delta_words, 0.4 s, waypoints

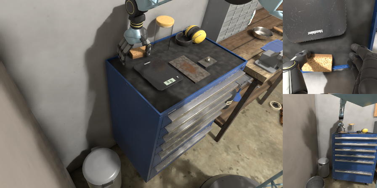R -2 618 864, -1 100 4, -91 1 -41, 127, tips 0 -76 176, 30 74 178, 0 74 178, -30 74 178. Camera 1609, 4 73 68, 100 -5 0

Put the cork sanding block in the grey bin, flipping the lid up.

R right 13 up 38 away 16 tipaway 1 tipleft 1 open 1t500500499i500500500m500500500r500500500
